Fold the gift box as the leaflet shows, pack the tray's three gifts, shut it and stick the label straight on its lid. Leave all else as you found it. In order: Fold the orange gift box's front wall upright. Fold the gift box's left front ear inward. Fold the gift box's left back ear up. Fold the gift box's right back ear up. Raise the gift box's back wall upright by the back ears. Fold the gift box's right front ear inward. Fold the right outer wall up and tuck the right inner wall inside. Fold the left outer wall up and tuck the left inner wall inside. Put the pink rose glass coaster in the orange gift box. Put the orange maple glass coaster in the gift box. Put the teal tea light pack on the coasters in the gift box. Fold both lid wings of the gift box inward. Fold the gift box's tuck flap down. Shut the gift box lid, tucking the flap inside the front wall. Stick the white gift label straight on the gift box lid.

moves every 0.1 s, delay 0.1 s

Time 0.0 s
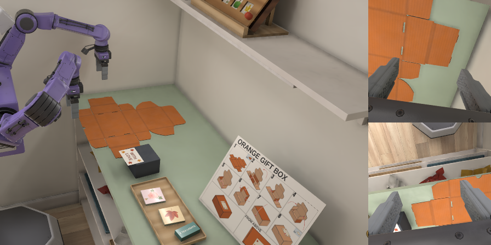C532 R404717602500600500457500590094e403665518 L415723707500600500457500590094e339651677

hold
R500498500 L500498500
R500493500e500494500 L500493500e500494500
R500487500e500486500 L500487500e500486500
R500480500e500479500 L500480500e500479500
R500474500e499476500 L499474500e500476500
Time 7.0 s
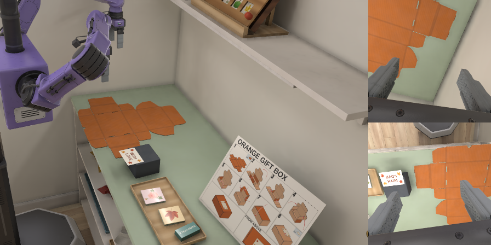C532 R432677610500600500446500584094e442625527 L430683715500600500446500584094e357610676

hold
hold
hold
hold
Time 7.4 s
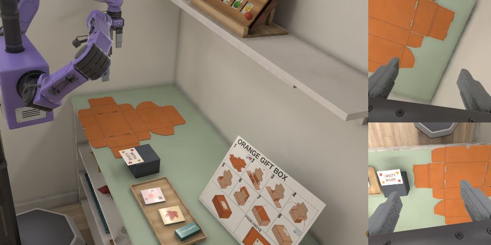C532 R432677609500600500446500584094e442625526 L430683715500600500446500584094e357610676

R499500500
hold
hold
hold
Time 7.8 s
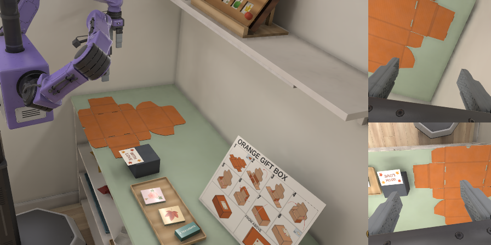C532 R432677610500600500446500584094e442625526 L430683715500600500446500584094e358610676

hold
hold
R498517506500502500500 L491515491500502500500
R496535511500503500500 L483530480500503500500
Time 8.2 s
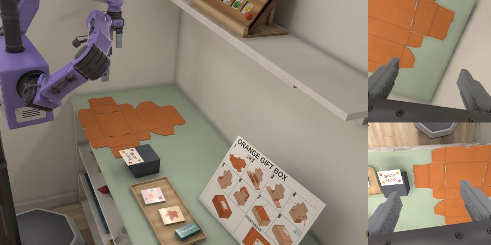C532 R432678610500600500446500584094e442625527 L429684714500600500447500585094e357610676

R494549515500505500500e513507521 L476542473500505500500
R494553517500505500500e515508525 L474544471500505500500
R494555517500505500500e515509528 L473545470500505500500
R494555518501505500500e514509530 L474545470500505500500
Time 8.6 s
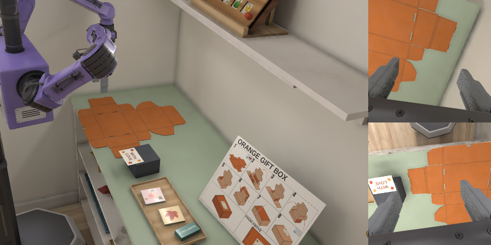C532 R430697616500600499452501588094e447627536 L419701704500600500452500588094e352607672

R493553517501505500500e512510531 L475544471500505500500
R494549516501505500500e511511531 L476541473500505500500
R495541513501504500500e508511527 L479536477499504500500
R496532510501503500500e506509522 L483528481499503500500
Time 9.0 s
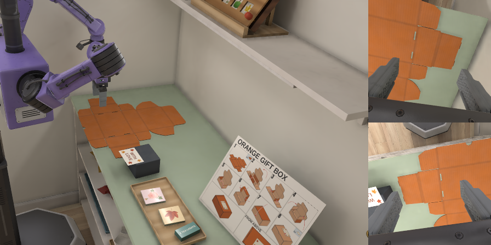C532 R428716622500600499458501591094e452631547 L410716694500600500457500590094e352606669

R497520506 L490516489
L496506495
hold
hold
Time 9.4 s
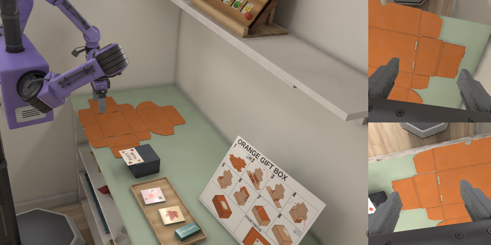C532 R427721624500600500459500591094e453632551 L408721692500600500459500591094e352606669

L500500500
hold
Le495501512
Le488503525
Le484505533
